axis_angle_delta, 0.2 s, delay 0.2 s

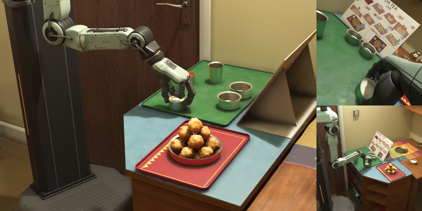R 454 226 36, 0 0 -100, 85 53 0, 52, tips 20 18 149, 31 90 150, 8 89 150, -14 49 79. Camera 1797 -844 861, -72 53 -44, 60 80 -3

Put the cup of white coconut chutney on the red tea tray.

position: 0.0 0.0 2.0; gripper: 3.7; thumb: 0.0 0.9 -0.1; index: -0.1 -0.4 0.0; middle: 0.0 -0.5 -0.1; ring: 0.0 0.0 -0.5
